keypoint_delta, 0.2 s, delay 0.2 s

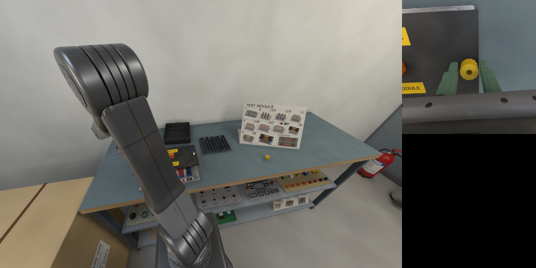R -328 526 464, 0 100 0, -97 0 -23, 32. Base. Head -11 38. Camera 684, 0 62 79, 100 0 0

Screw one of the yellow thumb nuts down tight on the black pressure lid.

R500500499482499507518500495 B500500500
